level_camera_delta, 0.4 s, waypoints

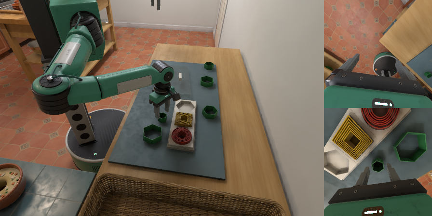R 1 587 639, 0 100 0, -69 0 -72, 52. L -48 367 1557, 0 100 0, 39 0 -92, 110. Base. Camera 1448, 0 66 75, 100 0 0

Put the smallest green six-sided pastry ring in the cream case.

R500515500500500500500 L500500500500500500500 B500500500
